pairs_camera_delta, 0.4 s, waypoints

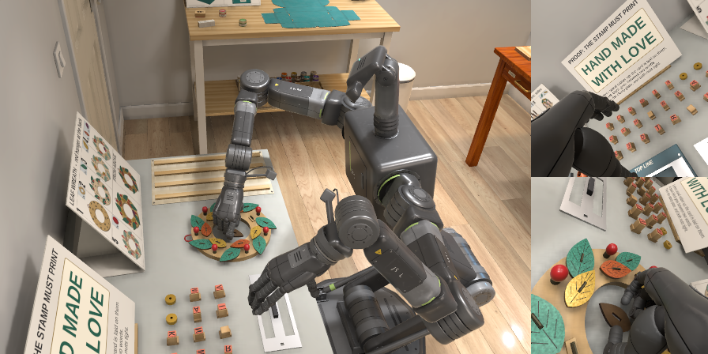R -93 162 1522, -3 78 62, -24 60 -77, 17, tips 17 24 106, 17 70 107, 6 43 74, -10 40 66, -21 39 60. L 37 226 991, -6 78 62, 98 -6 17, 96, tips 15 12 123, 21 -106 124, 4 -106 125, -13 -107 122, -28 -104 102. Base. Camera 1898, 3 -78 -62

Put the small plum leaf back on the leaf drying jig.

R: position x=+0 y=+6 z=+4 grip=-1 thumb thumb_x=+0 thumb_y=+0 thumb_z=+0 index index_x=+0 index_y=+0 index_z=+0 middle middle_x=+0 middle_y=+0 middle_z=+1 ring ring_x=+0 ring_y=+1 ring_z=+0 little little_x=+0 little_y=+0 little_z=+0 | L: position x=+0 y=+0 z=+0 | base forward=+0 left=+0 turn_left=+0.0
